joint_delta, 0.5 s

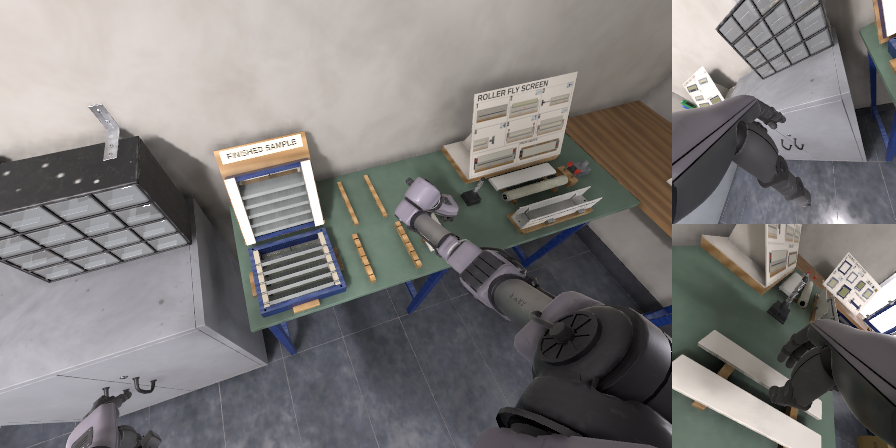R joints 11 34 51 -3 -78 109, 324 -695 46, -3 -3 -100, -49 -87 4, 37, tips 15 21 124, 23 73 126, 5 73 125, -11 40 66, -27 38 59. L joints 4 19 117 -164 83 -171, 469 222 217, 0 0 -100, -100 0 0, 96, tips 15 12 123, 26 -105 124, 5 -106 125, -16 -106 122, -40 -102 103. Torso joints 609. Base. Head -48 58. Camera 206 -51 887, 35 -39 -85, -74 -67 0

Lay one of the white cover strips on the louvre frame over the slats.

R526482429473552509501t500500500i500500500m500500500r500500500l500500500 B500500500 E501500
